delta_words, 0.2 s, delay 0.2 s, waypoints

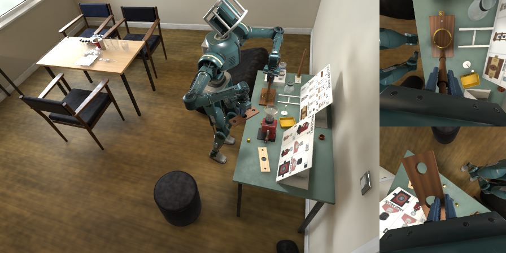R 181 1133 1024, 0 100 -1, -52 1 86, 11. L 451 1238 1424, 0 100 0, 84 0 -54, 22. Base. Camera 2224, -10 76 64, 99 13 0

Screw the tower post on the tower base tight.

R right 0 close 11 L up 6 tipaway 0 open 8 B500500500
